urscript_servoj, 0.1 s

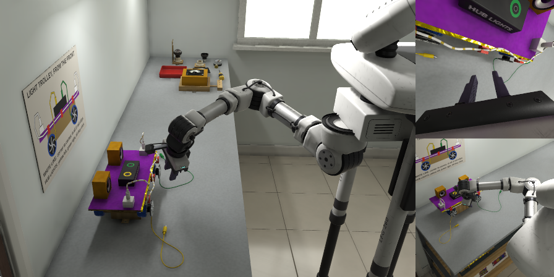R joints 62 102 -88 110 -102 99 23, 741 -134 148, 18 -39 -90, 37 -82 43, 34. Torso joints 640. Base. Camera 724 983 868, -8 -88 -47, -100 8 2
servoj([1.0752, 1.7767, -1.5325, 1.9239, -1.7723, 1.7196, 0.4051])
rq_move(177)
set_torso([0.640])
set_base([0.000, 0.000, 0.0000])

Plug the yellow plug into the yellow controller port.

servoj([1.0277, 1.7972, -1.5911, 1.9533, -1.8004, 1.7072, 0.7581])
